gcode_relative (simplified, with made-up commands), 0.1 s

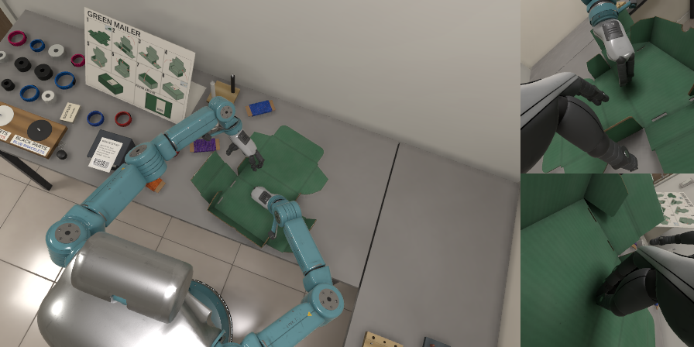R 554 -26 17, 32 2 -95, 5 100 4, 0, tips 13 41 123, 19 50 122, 4 51 122. L 602 105 83, -15 0 -99, -11 99 1, 95, tips 16 8 124, 21 -99 126, 4 -104 125. Base. Camera 146 -209 1381, 32 17 -93, 58 -81 5

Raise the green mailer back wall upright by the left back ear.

T1 G91 G1 X0.0 Y0.0 Z0.0 A0.0 B0.0 C0.0 S0.1
T2 G91 G1 X0.1 Y-1.7 Z-7.2 A0.0 B0.0 C0.0 S72.4
T2 M100 (thumb) 0.1 -2.1 -0.2
T2 M100 (index) 0.4 1.2 0.0
T2 M100 (middle) 0.0 3.1 0.0
